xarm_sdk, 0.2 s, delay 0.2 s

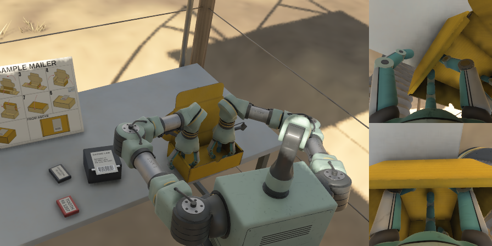R 564 -152 18, 1 1 -100, -93 37 0, 33, tips 0 -25 147, 20 12 146, -21 12 147. L 526 20 44, 8 1 -100, 95 -30 7, 49, tips 0 26 148, 40 -23 147, -22 -11 148. Base. Camera -679 631 1291, 71 -35 -62, -35 -93 12
right.set_servo_cartesian([564.4, -152.2, 17.6, -179.7, 0.6, -111.6])
right.set_gripper_position(196)
right.move_thumb(0.0, -25.1, 146.6)
right.move_index(20.2, 12.4, 146.4)
right.move_middle(-21.1, 12.1, 146.7)
left.set_servo_cartesian([526.4, 19.7, 43.8, 175.9, -1.7, 72.5])
left.set_gripper_position(291)
left.move_thumb(0.0, 26.0, 147.8)
left.move_index(40.3, -22.9, 146.7)
left.move_middle(-21.9, -11.0, 147.9)
base.move(0.0, 0.0, 0.0)

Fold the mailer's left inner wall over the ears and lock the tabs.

right.set_servo_cartesian([562.1, -153.6, 0.4, -179.7, 0.5, -111.5])
right.set_gripper_position(242)
right.move_thumb(0.0, -25.8, 147.5)
right.move_index(26.2, 21.3, 150.4)
right.move_middle(-20.9, 13.0, 147.5)
left.set_servo_cartesian([526.8, 23.7, 51.4, 176.1, -1.7, 72.7])
left.set_gripper_position(176)
left.move_thumb(0.0, 15.2, 146.5)
left.move_index(40.3, -22.6, 146.7)
left.move_middle(-12.6, -7.5, 147.0)
base.move(0.0, 0.1, 0.0)
